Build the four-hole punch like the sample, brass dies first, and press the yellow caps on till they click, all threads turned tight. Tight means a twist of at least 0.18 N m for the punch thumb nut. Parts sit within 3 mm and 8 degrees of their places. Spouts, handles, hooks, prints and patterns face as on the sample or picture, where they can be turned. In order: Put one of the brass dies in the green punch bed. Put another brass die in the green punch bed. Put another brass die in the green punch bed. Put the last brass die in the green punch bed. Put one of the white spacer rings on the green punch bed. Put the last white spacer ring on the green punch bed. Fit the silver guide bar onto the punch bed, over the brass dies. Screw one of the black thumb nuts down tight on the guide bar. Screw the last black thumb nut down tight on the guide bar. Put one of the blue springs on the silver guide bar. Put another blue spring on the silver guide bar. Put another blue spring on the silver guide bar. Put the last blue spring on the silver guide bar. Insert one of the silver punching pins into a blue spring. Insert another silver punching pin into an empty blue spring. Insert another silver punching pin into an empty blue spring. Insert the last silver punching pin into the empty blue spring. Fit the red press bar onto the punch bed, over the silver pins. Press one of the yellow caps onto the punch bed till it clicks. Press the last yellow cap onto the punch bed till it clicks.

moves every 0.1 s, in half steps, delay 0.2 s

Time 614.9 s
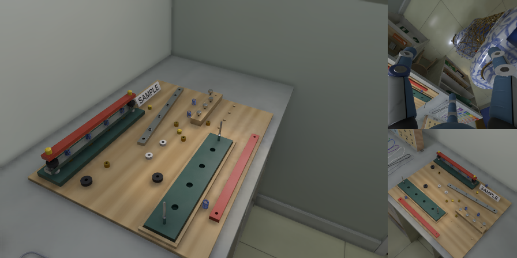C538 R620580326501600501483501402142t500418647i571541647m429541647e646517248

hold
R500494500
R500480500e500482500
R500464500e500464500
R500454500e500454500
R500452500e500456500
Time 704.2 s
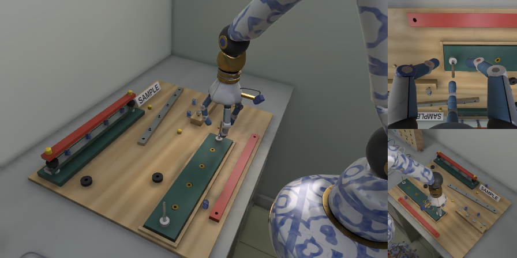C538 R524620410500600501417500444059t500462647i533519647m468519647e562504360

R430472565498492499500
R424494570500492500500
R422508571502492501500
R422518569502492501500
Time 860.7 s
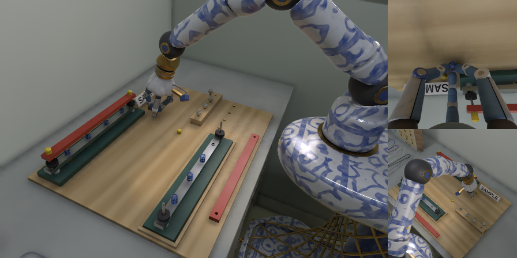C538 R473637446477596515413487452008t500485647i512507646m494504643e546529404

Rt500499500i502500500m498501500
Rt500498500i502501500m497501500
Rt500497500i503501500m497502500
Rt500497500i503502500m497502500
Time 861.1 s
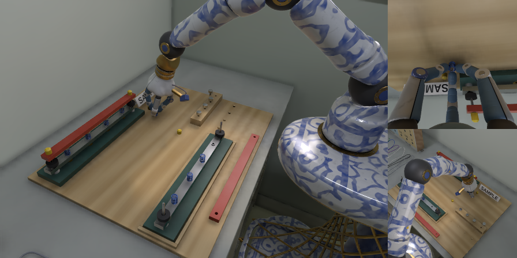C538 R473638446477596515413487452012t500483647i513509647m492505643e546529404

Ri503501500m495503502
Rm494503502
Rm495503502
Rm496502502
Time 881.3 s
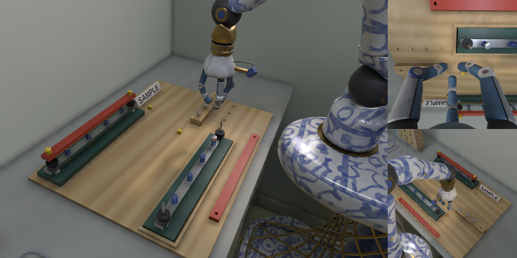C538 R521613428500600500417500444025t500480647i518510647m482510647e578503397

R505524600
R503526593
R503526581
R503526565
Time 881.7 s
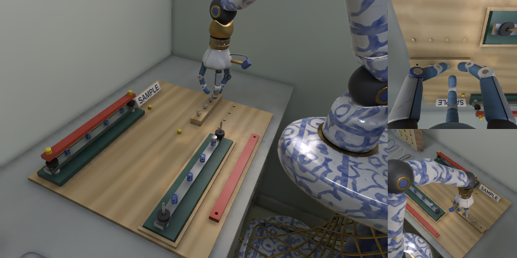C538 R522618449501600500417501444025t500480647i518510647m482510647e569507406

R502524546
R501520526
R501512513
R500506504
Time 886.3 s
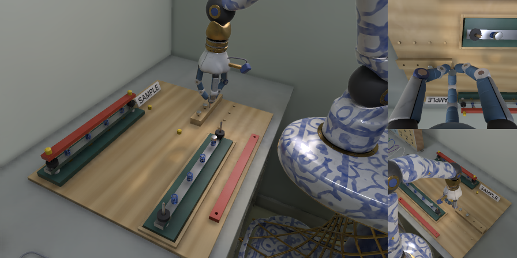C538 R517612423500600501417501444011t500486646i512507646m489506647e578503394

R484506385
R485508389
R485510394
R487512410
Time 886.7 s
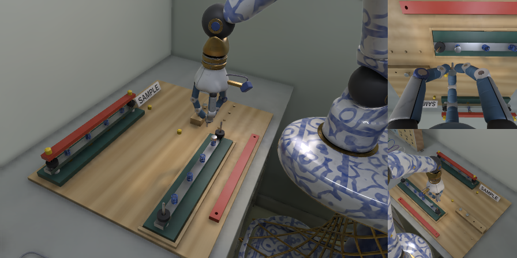C538 R513614399500600501417501444011t500486646i512507646m489506647e579503387

R490512426
R493514450e493510474
R495514473
R498510489
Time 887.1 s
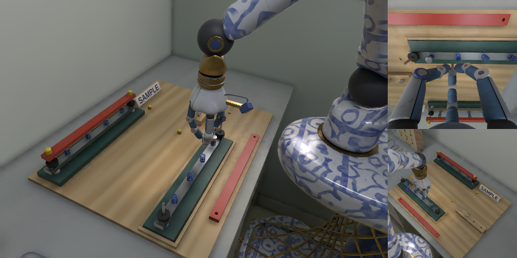C538 R511616383500600501417501444011t500486646i512507646m489506647e577505381

R500502496
R500498500499500502500
hold
hold
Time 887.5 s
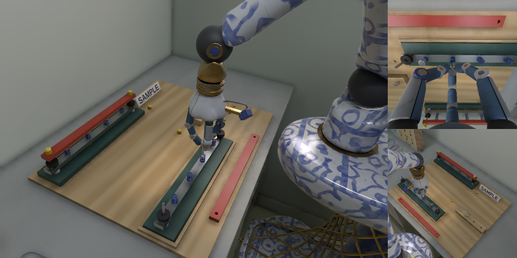C538 R511617382500600501417500444011t500486646i512507646m489506647e577506380

R500500500
Rm516492490
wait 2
R500502500
R500506500
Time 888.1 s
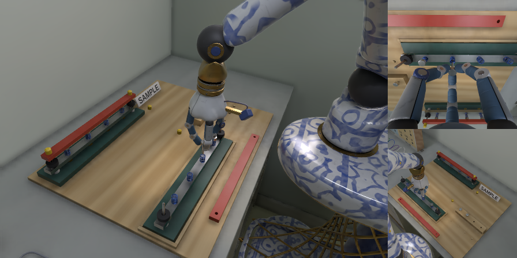C538 R511617382499600501417500444011t500486646i512507646m489506647e577505380

R500508500
R502510501
R502510501
R500510500
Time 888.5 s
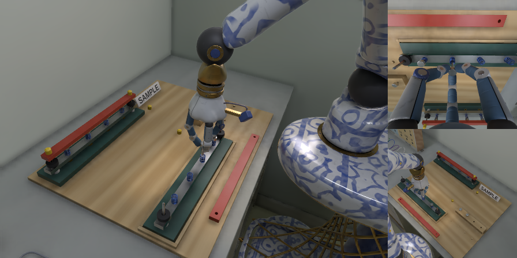C538 R511619382499600501417500444011t500486646i512507646m489506647e576506380

R500510500
R500512500
R500512500
R500510500
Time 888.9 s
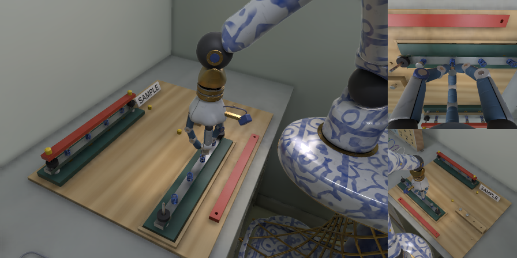C538 R511621381499600501417500444011t500486646i512507646m489506647e575507379

R500510500
R499510502
R499510502
R500510500
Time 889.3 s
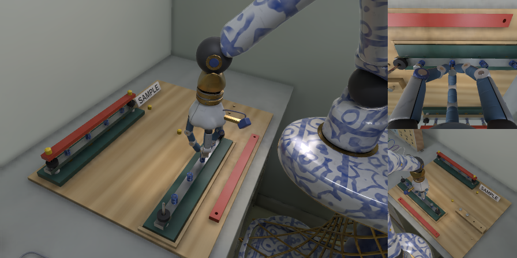C538 R511624382499600501417500444011t500486646i512507646m489506647e574508379

R501510498
R500510500
R500508500
hold
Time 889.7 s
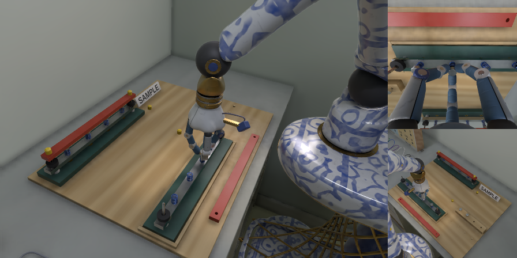C538 R511626382499600501417500444011t500486646i512507646m489506647e572508378

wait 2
Rt500506497i492496496m509496496
Rt500499500i499500500m501500500
Ri501500500m499500500
Rt500499500i501501500m499501500
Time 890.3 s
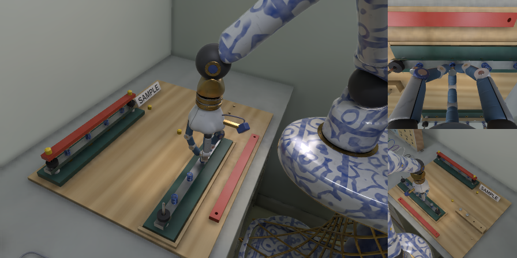C538 R511626382499600501417500444012t500486646i513507646m488507647e572509378

Rt500498499i501501499m499501499
Rt500497499i502501499m498501499
Rt500495500i504502500m495503500
hold
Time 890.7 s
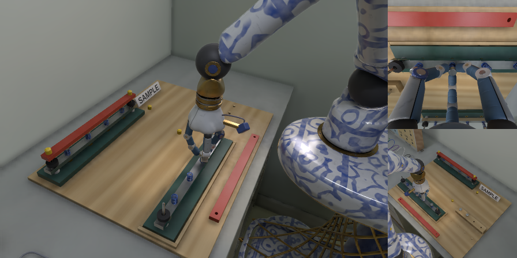C538 R511626382499600501417500444016t500483646i514508646m486508647e572509378

Rm497502500
hold
hold
hold
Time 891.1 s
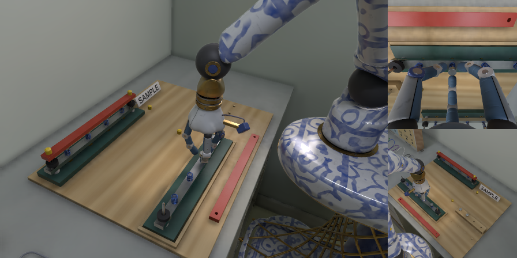C538 R511626382499600501417500444025t500479646i518510647m482511647e572509378

R500488500
R501470503
R502460522
R505464560
R506472590
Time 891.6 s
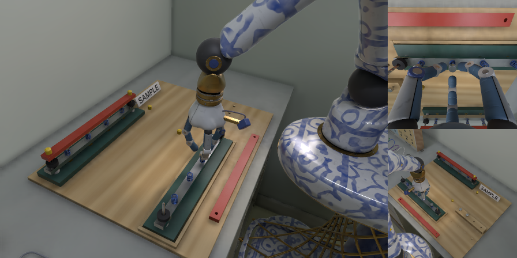C538 R511622383499600501417500444026t500479646i518510647m482511647e575507380

R509482604
R509490604
R509496604
R507498605e487502527
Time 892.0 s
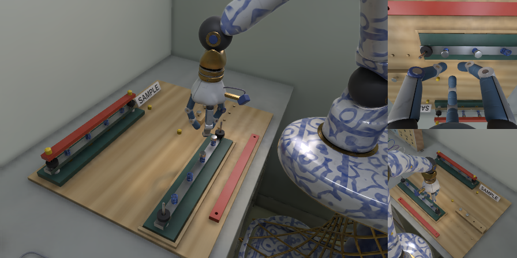C538 R513617403499600500417500444026t500479646i518510647m482511647e576504388

R509500606
R509502604
R509506606
R508510602
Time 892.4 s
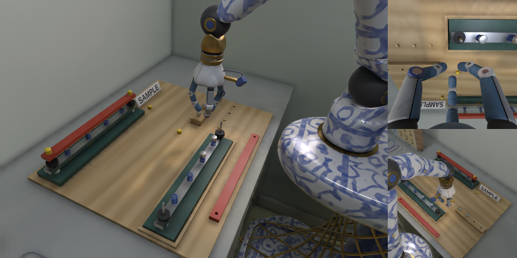C538 R514617425500600500417500444026t500479646i518510647m482511647e573505395

R507514595
R505516581
R505520566
R504520545
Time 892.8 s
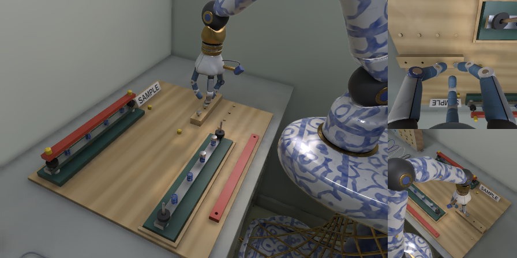C538 R516620444500600500417500444026t500479646i518510647m482511647e568508404

R503520525
R502514511
hold
hold
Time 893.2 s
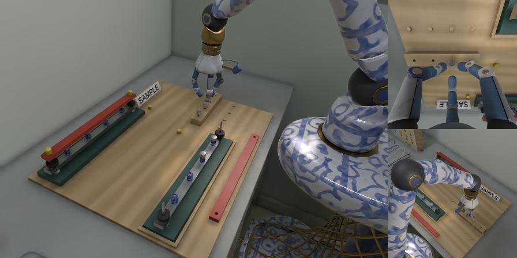C538 R517624451500600500417500444026t500479646i518510647m482511647e565511407

R500500500
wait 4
R500510500
R500522500
R500534500
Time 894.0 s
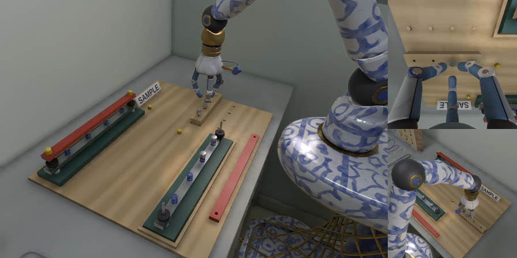C538 R516624451500600501417500444026t500479646i518510647m482511647e564511408

R500538500
R500532500
R500522500
Re491508496
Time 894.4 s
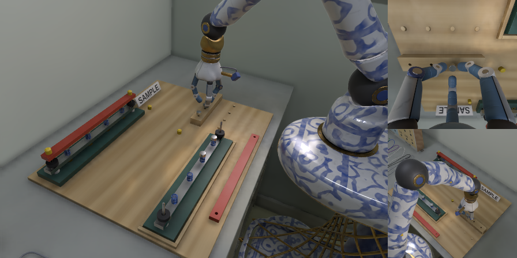C538 R516631451500600501417500444026t500479646i518510647m482511647e561514409

hold
hold
hold
R500500500t500502500i497499500m502499500
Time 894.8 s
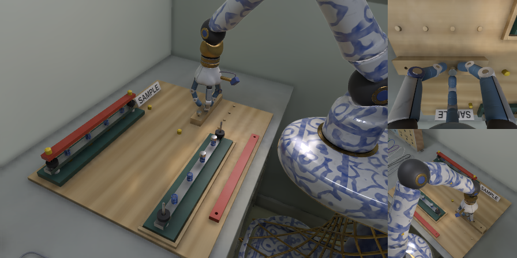C538 R517633451500600501417500444026t500479646i518510647m482511647e560515409

Rt500504500i495498500m504497500
Rt500504500
Rt500504500i495497500m504497500
Rt500504500i495497500m504498500
Rt500504500i495497500m505498500
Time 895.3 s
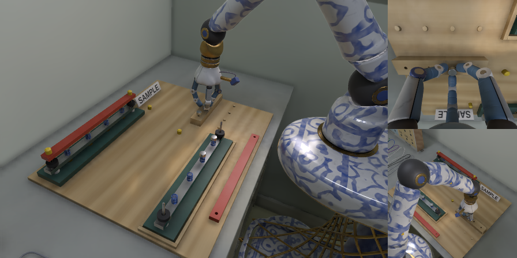C538 R517633451500600501417500444017t500483646i514508647m485508647e560515409

Rt500502499i496498498m504498498
Rt500506496i490494493m510494494
Rt500511494i485491489m515491490
Rt500512494i484491490m516491490
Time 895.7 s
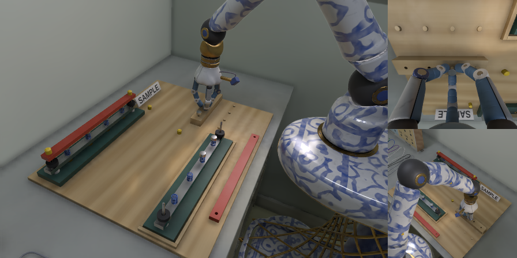C538 R517633451500600501417500444013t500485647i512507647m487507647e560515409

hold
hold
R500476500
R500450500i485492491
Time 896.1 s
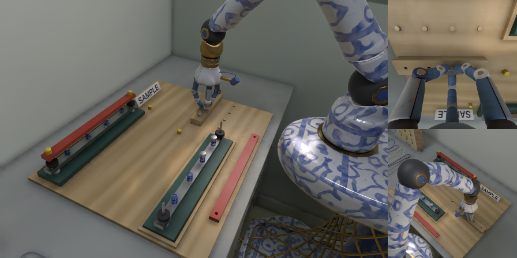C538 R517633451500600501417500444011t500485646i511506646m488506646e560515409

R500420500
R500406494
R495424457
R488456420
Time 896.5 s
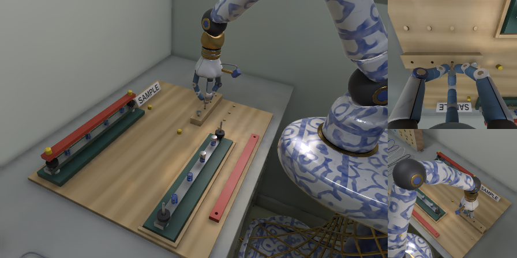C538 R516622451500600501417500444011t500485646i511506646m488506646e567509406

R482480397
R482490390e516490453
R482494390
R483498388
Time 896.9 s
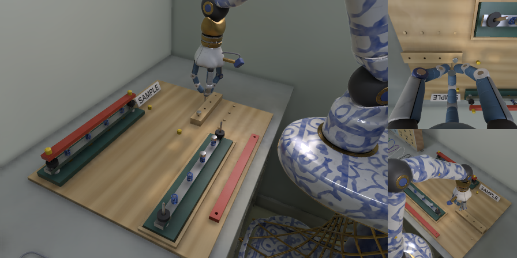C538 R514613434500600501417500444011t500485646i511506646m488506646e573505398

R482500390
R482500390
R482500390
R484502391
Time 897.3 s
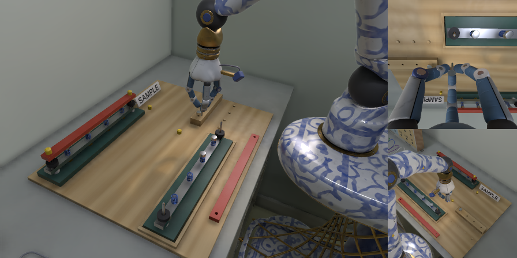C538 R510612411500600501417500444011t500485646i511506646m488506646e575504390

R483504393
R481506392e491514456
R482508395
R484510402
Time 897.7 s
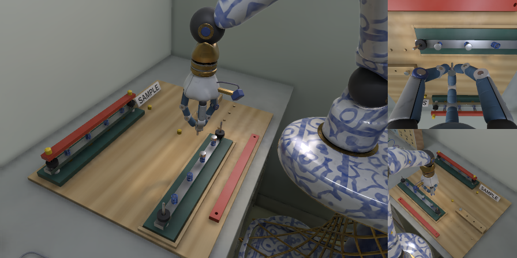C538 R506613389500600501417500444011t500485646i511506646m488506646e575506382

R487512416498500499500
R490514432
R494514455
R497512475
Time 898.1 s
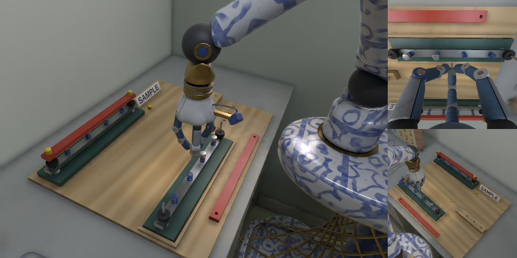C538 R503615369500600501417501444011t500485646i511506646m488506646e572510374

R500508489
hold
R500500500
hold
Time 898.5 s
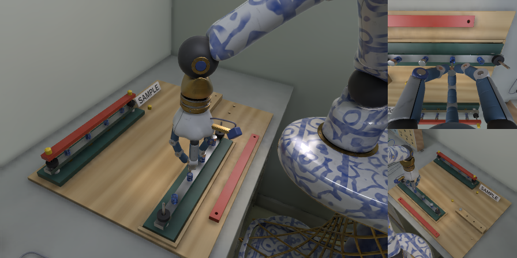C538 R503618364500600501417500444011t500485646i511506646m488506646e571511372

hold
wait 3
R500504500
R500510500
R500512500
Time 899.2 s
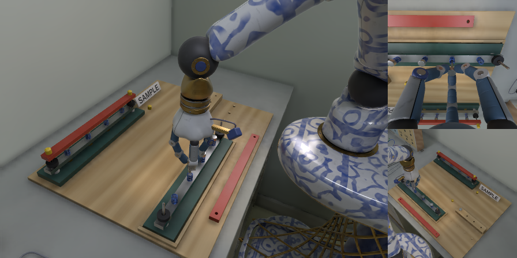C538 R503618364500600501417500444011t500485646i511506646m488506646e571511372

R500510500
R499510502
R499510502
R500510500t500512494i486493492
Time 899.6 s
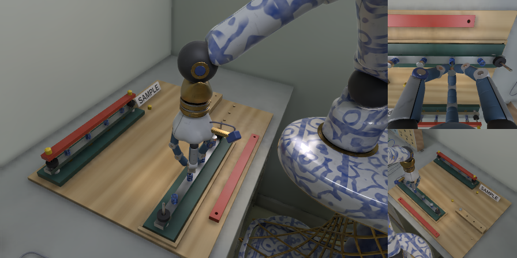C538 R503620364500600501417500444011t500485646i511506646m488506646e570512372

R500510500
R500510500
R500510500
R500510500
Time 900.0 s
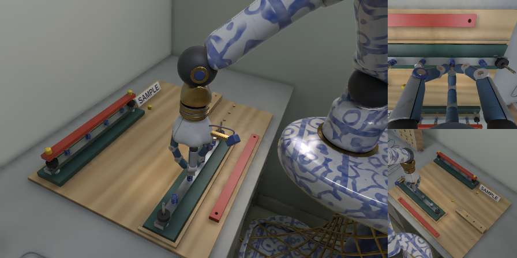C538 R502623364500600501417500444011t500486646i511506646m488506646e569513372

R500510500
R500510500
R500510500
R500510500
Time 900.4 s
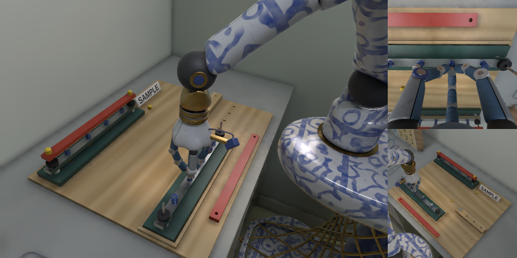C538 R502625364500600501417500444011t500486646i511506646m488506646e568513371

R500508500
hold
hold
hold
